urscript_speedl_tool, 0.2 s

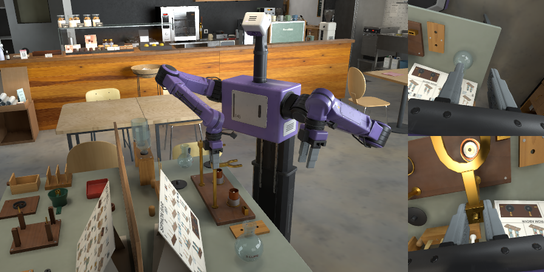R 32 679 1423, 1 100 1, 29 0 -96, 26. L 340 528 1115, -14 99 -5, 31 0 -95, 40. Base. Camera 917, -1 36 93, 100 2 0

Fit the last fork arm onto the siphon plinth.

speedl(in_tool([0.000, 0.000, 0.002, 0.00, -0.01, 0.00]), a=5) # right
rq_move(154) # right
speedl(in_tool([0.000, 0.000, 0.000, 0.00, 0.00, 0.00]), a=5) # left
rq_move(147) # left
set_base([0.000, 0.000, 0.00])
